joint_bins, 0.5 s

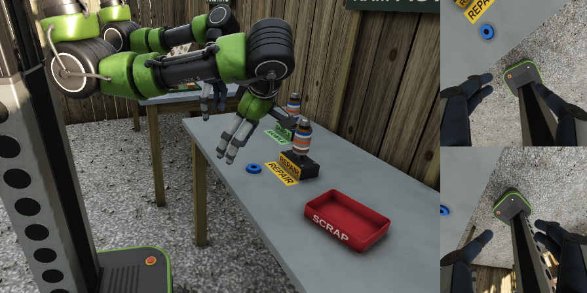R joints 24 2 102 42 -108 123, 416 -293 237, -31 16 -94, -61 -79 7, 69, tips 0 -44 146, 12 42 147, -12 42 147. L joints -32 7 99 41 -103 99, 403 -60 241, 0 0 -100, -54 -84 0, 69, tips 0 44 146, 12 -42 147, -12 -42 147. Torso joints 835. Base. Camera 280 -829 520, 17 88 -45, 98 -18 2

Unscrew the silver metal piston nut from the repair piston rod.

128 128 129 128 128 128 140 128 128 128 128 128 128 128 128 128 128 128 129 128 128 128 141 128 128 128 128 128 128 128 128 128 128 232 120 136
